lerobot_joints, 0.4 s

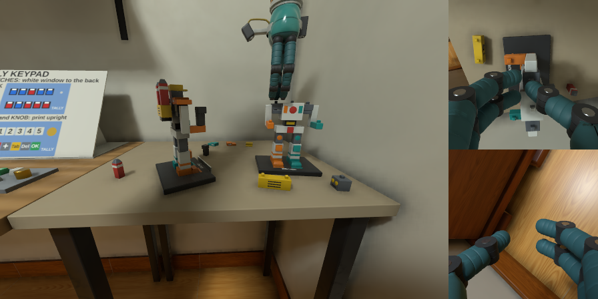R joints 41 -11 146 43 86 24 89, -127 -243 275, -62 -1 -78, 52 74 -42, 25, tips 0 -22 145, 12 21 147, -12 21 147. L joints 152 36 -120 74 -43 73 55, 558 12 963, 0 0 -100, 100 7 0, 3, tips 0 10 146, 12 -10 147, -12 -9 147. Torso joints 371. Base. Head 16 17. Camera 183 26 939, 92 27 -29, 28 -96 0
{"right_j1.pos": 40.9, "right_j2.pos": -11.4, "right_j3.pos": 145.9, "right_j4.pos": 43.0, "right_j5.pos": 85.7, "right_j6.pos": 23.6, "right_j7.pos": 89.0, "right_grip.pos": 20, "right_thumb_x.pos": 0.0, "right_thumb_y.pos": -22.0, "right_thumb_z.pos": 145.5, "right_index_x.pos": 11.5, "right_index_y.pos": 20.5, "right_index_z.pos": 146.6, "right_middle_x.pos": -11.5, "right_middle_y.pos": 20.5, "right_middle_z.pos": 146.6, "left_j1.pos": 152.4, "left_j2.pos": 35.6, "left_j3.pos": -119.8, "left_j4.pos": 73.6, "left_j5.pos": -43.4, "left_j6.pos": 73.4, "left_j7.pos": 54.8, "left_grip.pos": 2, "left_thumb_x.pos": 0.0, "left_thumb_y.pos": 10.5, "left_thumb_z.pos": 145.6, "left_index_x.pos": 11.5, "left_index_y.pos": -9.5, "left_index_z.pos": 146.9, "left_middle_x.pos": -11.5, "left_middle_y.pos": -9.3, "left_middle_z.pos": 146.6, "t1.pos": 371.0, "forward.pos": 0.0, "left.pos": 0.0, "turn_left.pos": 0.0, "pan.pos": 16.2, "tilt.pos": 17.1}

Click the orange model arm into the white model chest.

{"right_j1.pos": 40.9, "right_j2.pos": -11.4, "right_j3.pos": 145.9, "right_j4.pos": 43.0, "right_j5.pos": 85.6, "right_j6.pos": 23.7, "right_j7.pos": 89.0, "right_grip.pos": 20, "right_thumb_x.pos": 0.0, "right_thumb_y.pos": -21.4, "right_thumb_z.pos": 145.9, "right_index_x.pos": 11.5, "right_index_y.pos": 20.6, "right_index_z.pos": 147.0, "right_middle_x.pos": -11.5, "right_middle_y.pos": 20.6, "right_middle_z.pos": 147.0, "left_j1.pos": 151.1, "left_j2.pos": 38.7, "left_j3.pos": -119.6, "left_j4.pos": 77.9, "left_j5.pos": -44.2, "left_j6.pos": 68.2, "left_j7.pos": 55.1, "left_grip.pos": 2, "left_thumb_x.pos": 0.0, "left_thumb_y.pos": 10.8, "left_thumb_z.pos": 145.8, "left_index_x.pos": 11.5, "left_index_y.pos": -9.5, "left_index_z.pos": 147.0, "left_middle_x.pos": -11.5, "left_middle_y.pos": -9.3, "left_middle_z.pos": 146.7, "t1.pos": 371.0, "forward.pos": -0.1, "left.pos": 0.1, "turn_left.pos": 0.0, "pan.pos": 16.2, "tilt.pos": 17.2}
